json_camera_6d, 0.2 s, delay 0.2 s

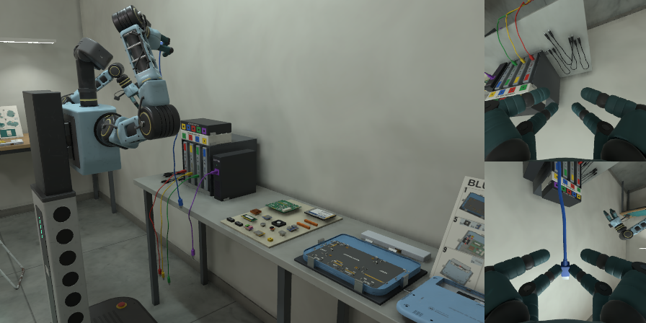R -281 -376 1285, 19 10 98, -98 -3 20, 36, tips 19 -26 111, 19 26 111, -19 12 130, -19 -12 130. L -493 -267 1893, 51 78 36, -31 -22 92, 37, tips 19 26 111, 19 -26 111, -19 -19 131, -19 18 131. Base. Camera 1324, -1 -97 -24
{"right": {"position": [-0.281, -0.376, 1.285], "rotation": [-0.054, 0.994, -0.095, -0.980, -0.035, 0.197], "gripper": 0.036, "thumb": [0.019, -0.026, 0.111], "index": [0.019, 0.026, 0.111], "middle": [-0.019, 0.012, 0.130], "ring": [-0.019, -0.012, 0.130]}, "left": {"position": [-0.493, -0.267, 1.893], "rotation": [-0.801, 0.584, -0.130, -0.312, -0.222, 0.924], "gripper": 0.037, "thumb": [0.019, 0.026, 0.111], "index": [0.019, -0.026, 0.111], "middle": [-0.019, -0.019, 0.131], "ring": [-0.019, 0.018, 0.131]}, "base": [0.000, 0.000, 0.000]}

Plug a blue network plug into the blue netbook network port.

{"right": {"position": [-0.289, -0.321, 1.327], "rotation": [-0.193, 0.931, -0.310, -0.961, -0.115, 0.253], "gripper": 0.036, "thumb": [0.019, -0.026, 0.111], "index": [0.019, 0.027, 0.111], "middle": [-0.019, -0.008, 0.120], "ring": [-0.019, 0.008, 0.120]}, "left": {"position": [-0.493, -0.267, 1.893], "rotation": [-0.801, 0.584, -0.130, -0.312, -0.222, 0.924], "gripper": 0.037, "thumb": [0.019, 0.027, 0.112], "index": [0.019, -0.026, 0.111], "middle": [-0.019, -0.018, 0.131], "ring": [-0.019, 0.018, 0.131]}, "base": [0.000, 0.000, 0.000]}
